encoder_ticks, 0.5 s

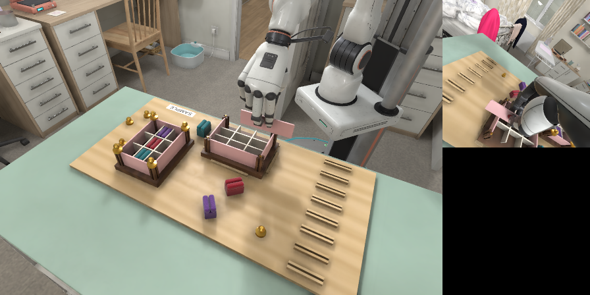R joints -18 -5 116 10 45 -49, 524 224 162, -4 -3 -100, 74 67 -5, 0, tips 21 56 176, 34 75 178, 9 77 178, -15 61 79, -31 59 72. Torso joints 393. Camera 853 740 632, -25 -67 -70, -94 35 1
1844,1995,3363,2159,2565,1492,0,21,56,176,34,75,178,9,77,178,-15,61,79,-31,59,72,393

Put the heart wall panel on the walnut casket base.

1954,2005,3370,2201,2612,1340,0,23,70,172,32,67,176,8,71,175,-15,61,79,-31,59,72,393
